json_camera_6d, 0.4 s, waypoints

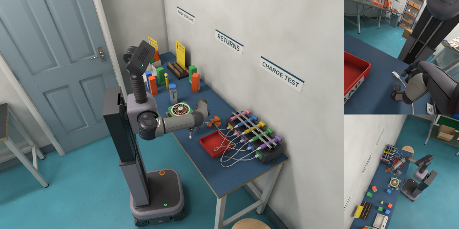R 156 115 1638, 21 91 35, -94 28 -18, 13, tips 14 21 90, 14 58 91, 6 36 62, -9 34 55. Base. Camera 1260, -9 -72 -69
{"arm": {"position": [0.156, 0.115, 1.638], "rotation": [0.259, 0.291, -0.921, -0.943, 0.282, -0.176], "gripper": 0.013, "thumb": [0.014, 0.021, 0.090], "index": [0.014, 0.058, 0.091], "middle": [0.006, 0.036, 0.062], "ring": [-0.009, 0.034, 0.055]}, "base": [0.000, 0.000, 0.000]}

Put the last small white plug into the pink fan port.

{"arm": {"position": [0.124, 0.123, 1.647], "rotation": [0.005, 0.382, -0.924, -0.996, 0.086, 0.030], "gripper": 0.013, "thumb": [0.014, 0.021, 0.090], "index": [0.014, 0.058, 0.091], "middle": [0.006, 0.036, 0.062], "ring": [-0.009, 0.034, 0.055]}, "base": [0.000, 0.000, 0.000]}
